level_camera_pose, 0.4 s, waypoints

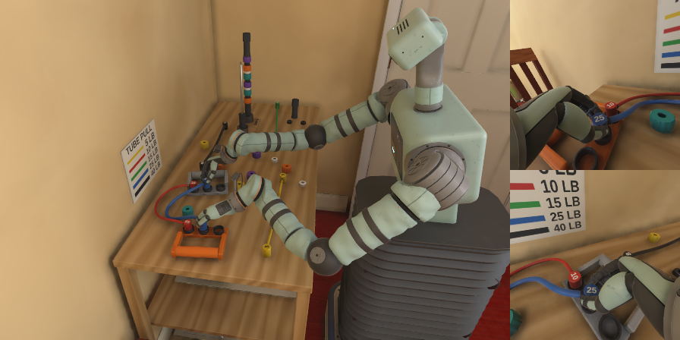R -185 720 1039, -42 78 -46, -52 20 83, 17, tips 13 22 104, 19 50 105, 3 53 105. L -164 720 817, -55 79 28, 66 21 72, 18, tips 12 -23 104, 18 -54 105, 4 -54 105. Base. Camera 773, 0 55 84, 100 1 0
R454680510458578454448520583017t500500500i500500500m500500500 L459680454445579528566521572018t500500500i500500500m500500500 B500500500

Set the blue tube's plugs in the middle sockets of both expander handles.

R454682510451580464447505584003t501521493i499488496m501492497 L459682454453580537568506573003t502480493i500513495m500508497
